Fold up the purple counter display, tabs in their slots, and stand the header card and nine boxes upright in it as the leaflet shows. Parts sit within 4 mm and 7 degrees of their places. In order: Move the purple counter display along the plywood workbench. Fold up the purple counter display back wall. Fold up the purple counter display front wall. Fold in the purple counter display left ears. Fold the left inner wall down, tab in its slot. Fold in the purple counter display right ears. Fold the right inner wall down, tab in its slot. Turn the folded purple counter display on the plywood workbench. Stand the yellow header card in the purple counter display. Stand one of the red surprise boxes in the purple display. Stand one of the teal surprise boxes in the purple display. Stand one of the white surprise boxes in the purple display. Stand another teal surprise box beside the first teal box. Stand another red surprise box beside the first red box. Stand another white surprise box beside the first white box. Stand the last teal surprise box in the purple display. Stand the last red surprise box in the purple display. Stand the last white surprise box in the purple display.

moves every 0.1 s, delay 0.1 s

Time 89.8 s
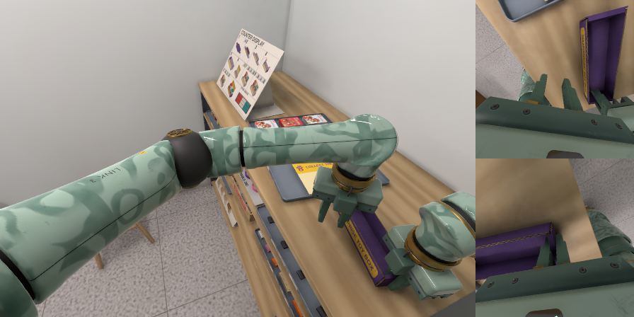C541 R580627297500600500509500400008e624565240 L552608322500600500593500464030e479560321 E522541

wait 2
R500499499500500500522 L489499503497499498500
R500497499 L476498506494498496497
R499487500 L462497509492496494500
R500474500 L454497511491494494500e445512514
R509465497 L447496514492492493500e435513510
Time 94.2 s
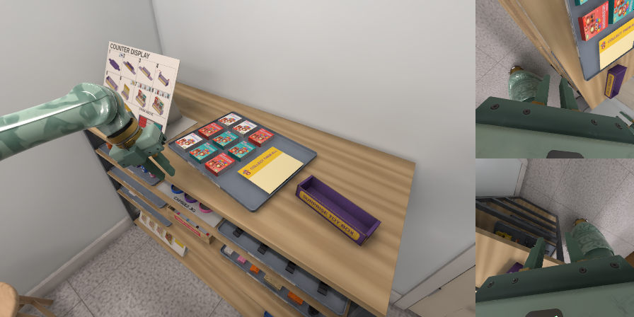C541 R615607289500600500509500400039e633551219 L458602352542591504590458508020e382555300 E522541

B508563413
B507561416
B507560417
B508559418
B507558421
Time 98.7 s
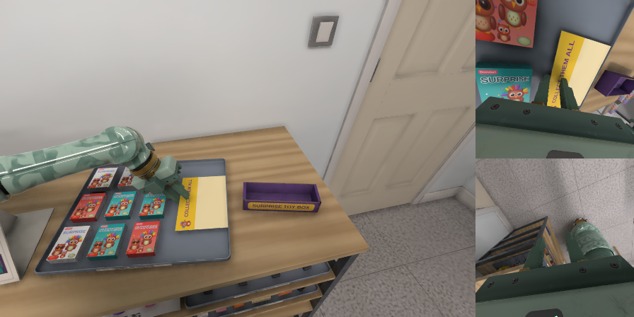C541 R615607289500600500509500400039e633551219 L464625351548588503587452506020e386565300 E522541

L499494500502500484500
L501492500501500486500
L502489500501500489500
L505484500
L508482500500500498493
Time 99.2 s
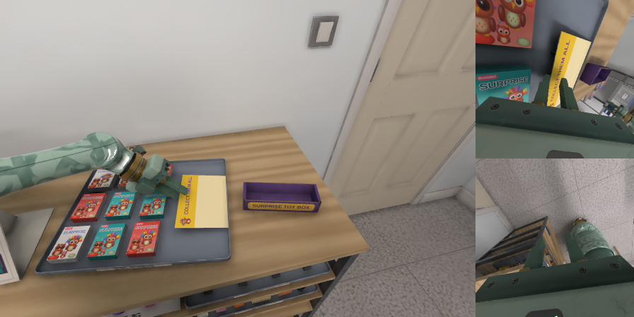C541 R615607289500600500509500400039e633551219 L464620352568574505573432505020e381563295 E522541

L511480501
L513480500500500500496
L515480500
L516481501500500500492
L513486501
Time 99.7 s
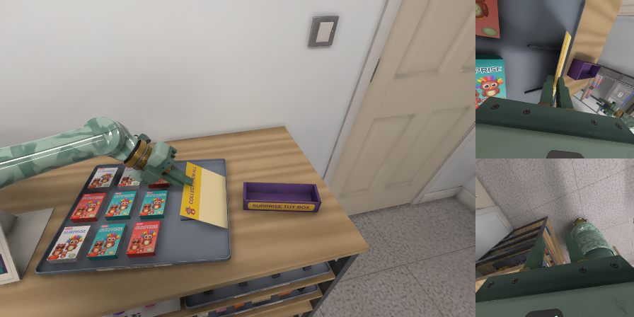C541 R615607289500600500509500400039e633551219 L471610352568573505573432505003e382562297 E522541

L508494500
hold
hold
hold
L493493499
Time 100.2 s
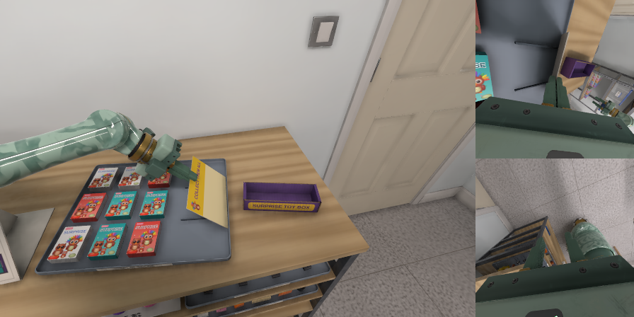C541 R615607289500600500509500400039e633551219 L474606352569573505572431505000e384562299 E522541

L490482497500503501500
L506473495502510501500
L529470493504518502500
L543472492507526505500
L548474492510533508500
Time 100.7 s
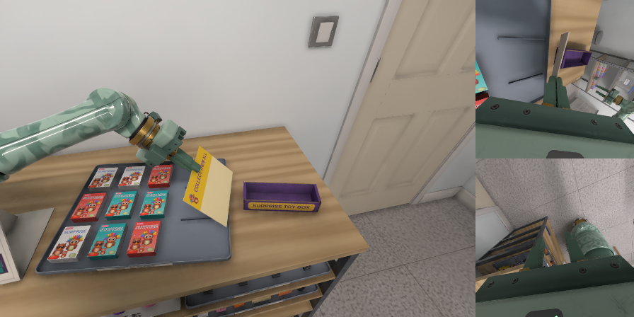C541 R616607289500600500509500400039e633551219 L480595350567574496574433488000e387562302 E522541

L545477494512535509500
L542479495514535511500
L540482496514534512500
L542484498514534514500
L547486502515533516500
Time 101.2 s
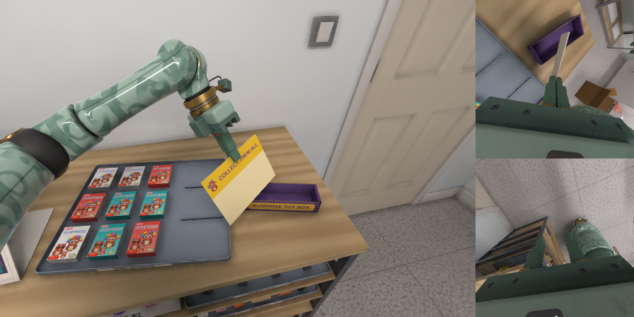C541 R615607289500600500509500400039e633551219 L503584347542589479558457431000e416561324 E522541

L551490505516531517500
L549497507516526516500
L544503510516521515500
L534507510513515512500
L524508508509510508500
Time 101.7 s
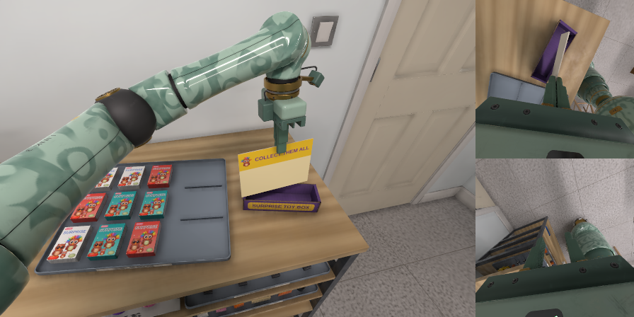C541 R615607289500600500509500400039e633551219 L527581351505600494523493403000e456548330 E522541

L512506504505505503500
hold
L499502500
hold
hold
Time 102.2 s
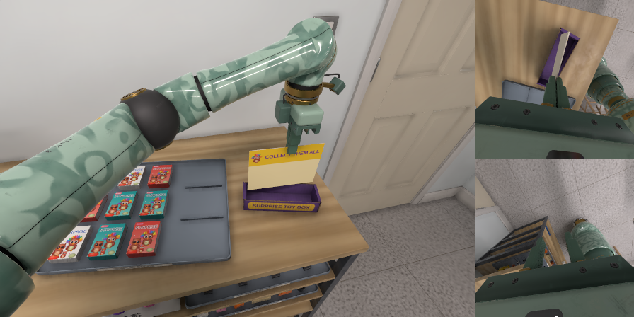C541 R615607289500600500509500400039e633551219 L532583353500600500516500401000e466547328 E522541

L499505499500499500500
L498510499500498500500
L498515500
L499516501e500515498
L500516504500505500500
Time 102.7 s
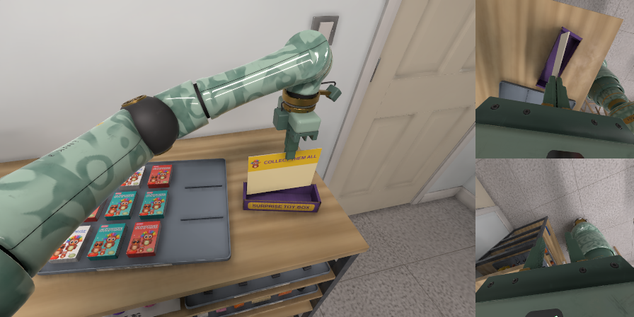C541 R615607289500600500509500400039e633551219 L532588353500600500518500402000e465550328 E522541

L500515508500511500500
L500514512499514500500
L500513513498513500500
L500510511498509499500
L500507508499505499500
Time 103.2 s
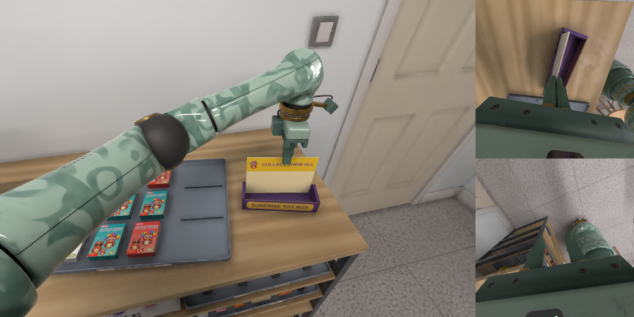C541 R615607289500600500509500400039e633551219 L532596358500600497499497400000e469556326 E522541

L500504504499502500500
L500502502
hold
L500500500501500500500
hold
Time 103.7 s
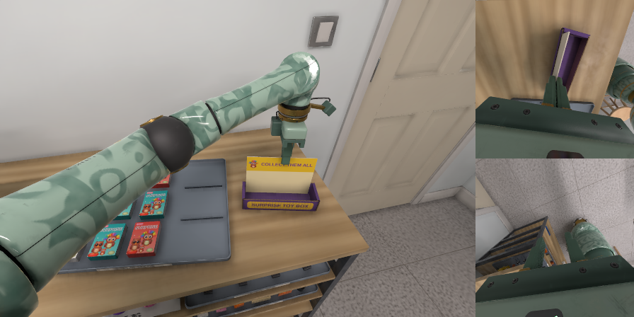C541 R615607289500600500509500400039e633551219 L532598360500600495496495400000e471557325 E522541

hold
L499499499500500500510
L499499499500500500509
hold
hold
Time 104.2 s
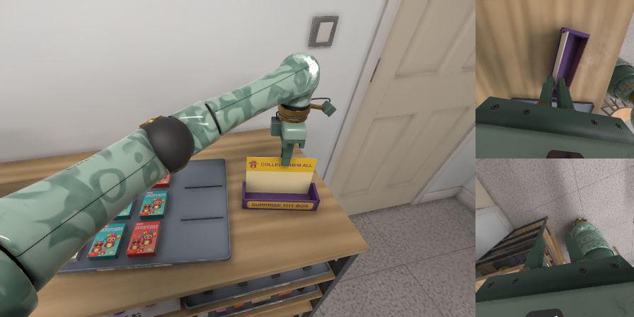C541 R615607289500600500509500400039e633551219 L532598360500600496496496400008e471557325 E522541

L500497500
L500486500
L497475501500501499508
L483471507499506499500
L466475516498512498518
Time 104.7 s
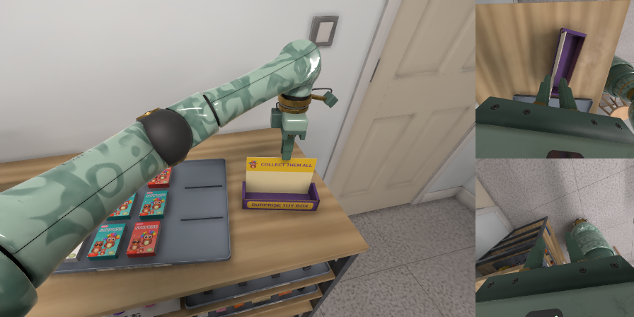C541 R615607289500600500509500400039e633551219 L531591361500600496494496400016e470554326 E522541

L452484524499517494500
L445495527501520489518
L440506525504523486500e444530503
L441514520506525486518e447537495
L439521515505528488500e452535490
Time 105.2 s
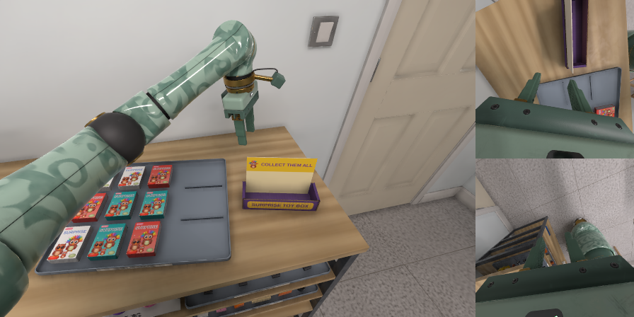C541 R615607289500600500509500400039e633551219 L504588373516599496459503409067e449558330 E522541

L439524510504531493507
L437527505501534499500
L437526502498537505500e473497496
L435526501495537507500e475485500
L434524501494535507500e480485500
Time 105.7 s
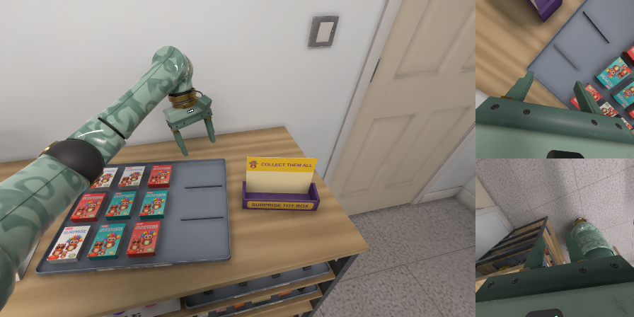C541 R615607289500600500509500400039e633551219 L471601377516598485414506449077e428568325 E522541

L439522501495529505500e485493498
L448518502497523502500e487498497
L458515502498516500500e488499497
L471510502499510499500
L485505501
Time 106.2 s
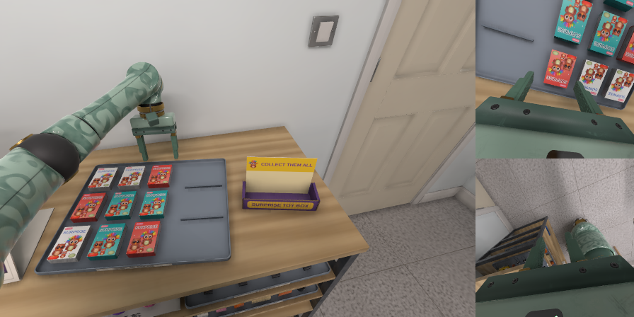C541 R615607289500600500509500400039e633551219 L443612378502597474401500490077e419564324 E522541

L495501500
hold
hold
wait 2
L502513500500501500494
L504526501
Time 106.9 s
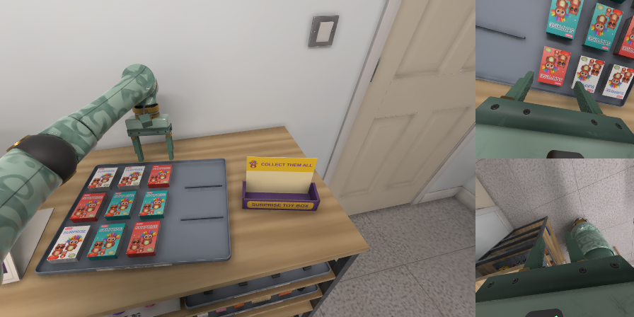C541 R615607289500600500509500400039e633551219 L441612379502597474400500492077e418564324 E522541

L504529501500501500500
L501522500
L500515499
L500509499
hold
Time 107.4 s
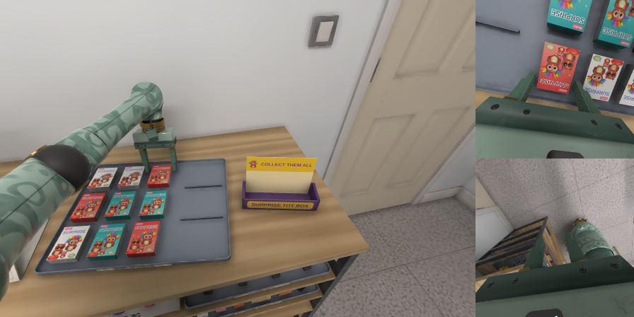C541 R615607289500600500509500400039e633551219 L442624379502596474400500493071e422570323 E522541

L500501500
hold
L500499500500500500483
hold
hold
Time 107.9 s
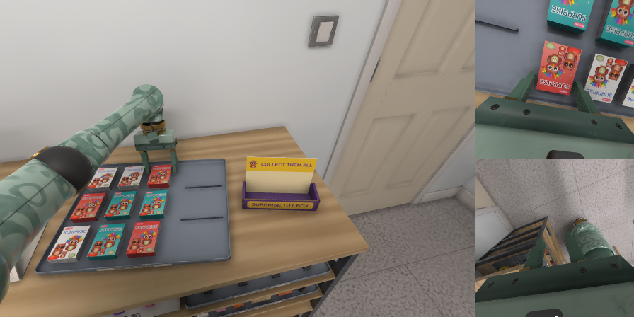C541 R615607289500600500509500400039e633551219 L442625379502597474400500493069e423570323 E522541

hold
hold
L499500499500500500496
hold
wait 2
L500488500
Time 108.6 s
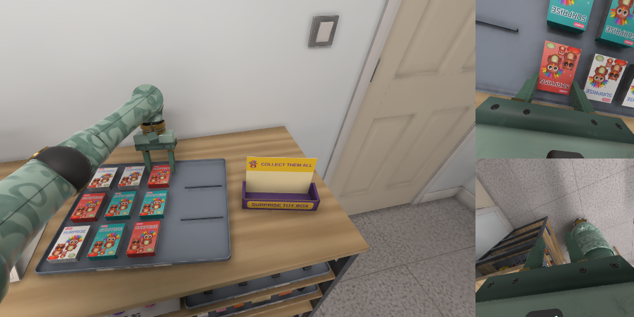C541 R615607289500600500509500400039e633551219 L442625379502597474400500493058e423570323 E522541

L502476499501500500500
L513470494503500503500
L525471487504500506500
L538476480506501508500
L547482474507500508500
